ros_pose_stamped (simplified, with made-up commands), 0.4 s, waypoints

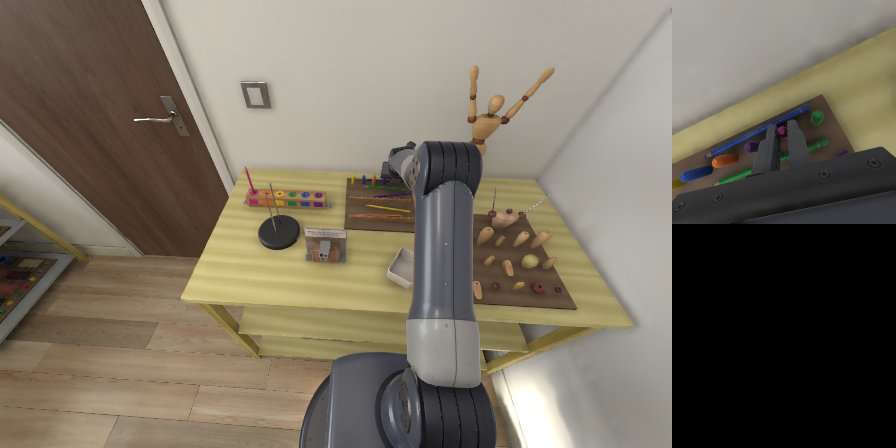R 780 -14 37, 57 -9 -82, -16 -99 0, 12. Base. Head 4 50. Camera 19 159 662, 64 4 -77, 7 -100 0
pose: {position: {x: 0.7797, y: -0.0141, z: 0.0368}, orientation: {x: 0.950, y: -0.078, z: 0.302, w: 0.025}}
gripper: {position: 0.0119}
base: {forward: 0.0000, left: 0.0000, turn_left: 0.000}
head: {pan: 0.070, tilt: 0.871}

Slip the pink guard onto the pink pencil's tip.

pose: {position: {x: 0.7793, y: -0.0115, z: 0.0721}, orientation: {x: 0.952, y: -0.074, z: 0.297, w: 0.024}}
gripper: {position: 0.0091}
base: {forward: 0.0004, left: 0.0006, turn_left: 0.001}
head: {pan: 0.070, tilt: 0.868}
